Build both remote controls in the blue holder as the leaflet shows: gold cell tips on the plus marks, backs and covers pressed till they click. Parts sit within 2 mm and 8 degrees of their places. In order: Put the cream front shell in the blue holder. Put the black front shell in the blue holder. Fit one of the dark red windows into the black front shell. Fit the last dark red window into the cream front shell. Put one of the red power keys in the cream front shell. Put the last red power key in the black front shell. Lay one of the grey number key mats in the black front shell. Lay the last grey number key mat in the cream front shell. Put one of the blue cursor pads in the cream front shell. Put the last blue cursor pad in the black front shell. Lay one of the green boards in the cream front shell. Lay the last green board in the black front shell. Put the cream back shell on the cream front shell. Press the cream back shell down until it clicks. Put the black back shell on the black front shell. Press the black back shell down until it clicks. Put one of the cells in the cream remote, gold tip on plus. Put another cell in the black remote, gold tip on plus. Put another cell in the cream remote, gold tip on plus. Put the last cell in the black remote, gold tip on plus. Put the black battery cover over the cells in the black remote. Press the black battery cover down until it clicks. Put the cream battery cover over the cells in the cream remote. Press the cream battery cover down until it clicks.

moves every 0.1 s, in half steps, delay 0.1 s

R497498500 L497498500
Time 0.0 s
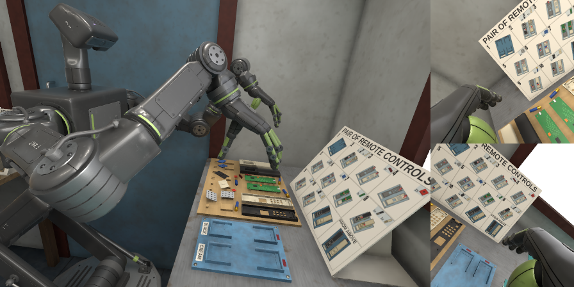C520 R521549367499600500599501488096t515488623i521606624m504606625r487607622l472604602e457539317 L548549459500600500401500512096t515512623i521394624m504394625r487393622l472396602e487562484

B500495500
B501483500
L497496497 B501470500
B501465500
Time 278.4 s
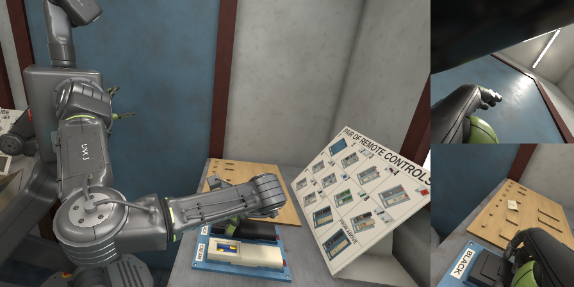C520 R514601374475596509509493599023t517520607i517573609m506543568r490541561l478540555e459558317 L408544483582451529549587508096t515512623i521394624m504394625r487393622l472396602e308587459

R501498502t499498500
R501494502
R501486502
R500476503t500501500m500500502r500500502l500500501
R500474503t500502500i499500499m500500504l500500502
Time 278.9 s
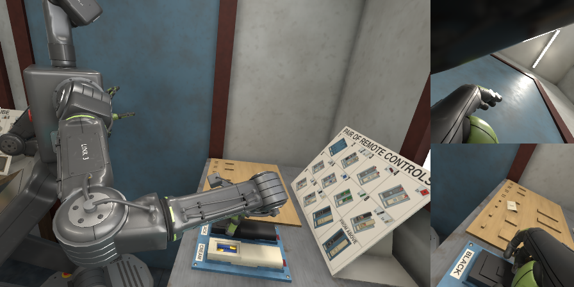C520 R514599374475596509509493599024t516519607i517573609m506543569r490541562l478540555e460558317 L408544483582451529549587508096t515512623i521394624m504394625r487393622l472396602e308587459

R500480503m500500504r500499503
R500488503m500500503r500500502l500500502
Rm500500502r500500502
Rr500500502
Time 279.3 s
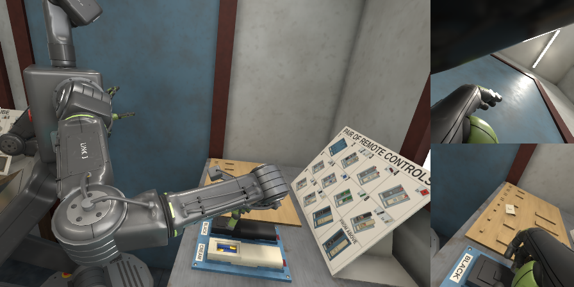C520 R514596374475596509509493599022t516521607i517573608m506543574r490540565l478540558e460557317 L408544483582451529549587508096t515512623i521394624m504394625r487393622l472396602e308587459

hold
Rl501499501
R500502503496500493500t501512500i501488500
R500510503491500481500
R500516503489502472500t501505499i500499499e471514491
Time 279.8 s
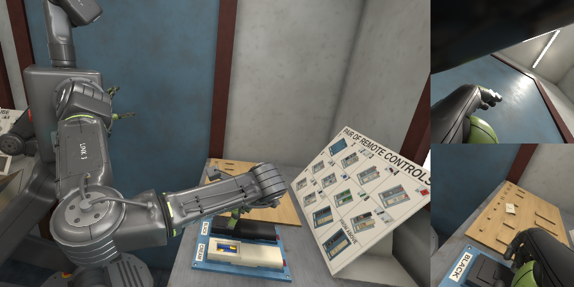C520 R514597374481598506509495599009t517529607i518564608m506543574r490540566l479539559e458558317 L408544483582451529549587508096t515512623i521394624m504394625r487393622l472396602e308587459

R500518503488502468500t501506496i501495496m500500498r500500498l500500499
R500516503490500474500t500502500i500497500m500500501r500500499l500500501
R501512504t500499499i501493498m500501500l501500500
R503512503t501507496i502486495m500500498r500501498l500500498
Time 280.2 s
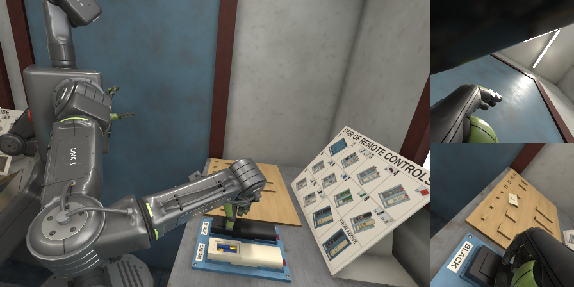C520 R515601374499600500509500600004t517533606i518561607m506543574r490540565l479539559e452561315 L408544483582451529549587508096t515512623i521394624m504394625r487393622l472396602e308587459

R503514503t500500501i500500501m500500501r500500501l500499500
R500516503t501507498i501496499m500500499r500500499l500500499
R498520501t499497503i498508505m500500502r500500502l500500502
R498526501t499495503i498508505r500500501
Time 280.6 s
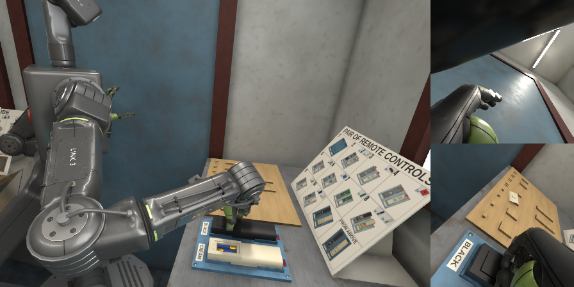C520 R515603374500600501509500600000t518537602i520555603m506543573r490540565l479539558e452562316 L408544483582451529549587508096t515512623i521394624m504394625r487393622l472396602e308587459

R498530501t499494505i497510506
R498530501i497511508
Rt499494507i497512509
R499530498t500493507i497513509
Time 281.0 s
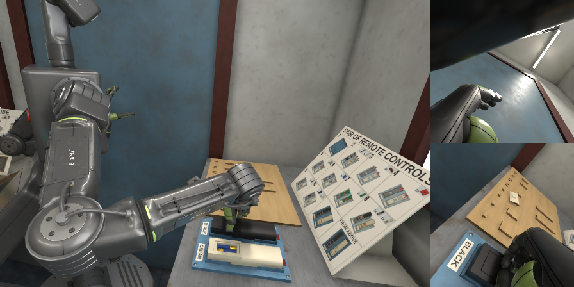C520 R515603374500600501509499600000t517536602i519556603m506543574r490540566l478539560e453562316 L408544483582451529549587508096t515512623i521394624m504394625r487393622l472396602e308587459

Rt500492508i497514510
Ri497516510
R499522498t499479508i495529508
R499508498t499476508i495532507
R499494498t499476507i495532504
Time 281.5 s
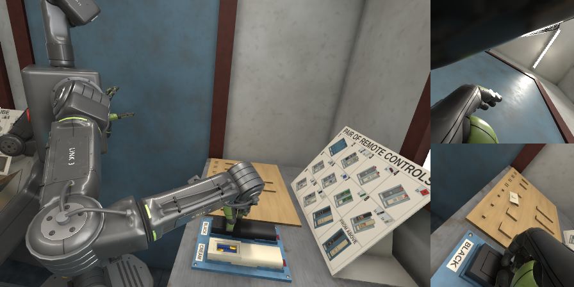C520 R515602374500600501509499600010t517529606i518565607m506543574r490540566l478539560e453562316 L408544483582451529549587508096t515512623i521394624m504394625r487393622l472396602e308588459

R498486501t500486502i497521502
R504474499t500492500i501493498
R516460500t500504498i502483498
R517464501t500510497i502484497
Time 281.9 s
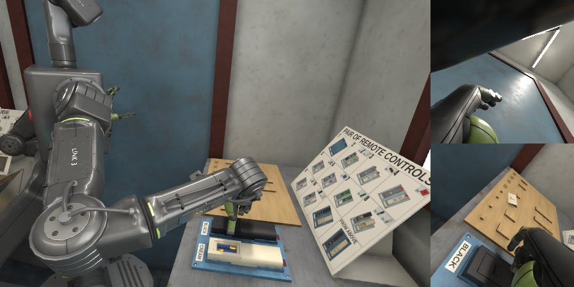C520 R516598374499600500509500600037t517511609i515584610m506543574r490540566l478539560e455560316 L408544483582451529549587508096t515512623i521394624m504394625r487393622l472396602e308587459

Ri501492498
R503496503t500506498
hold
Ri500499500
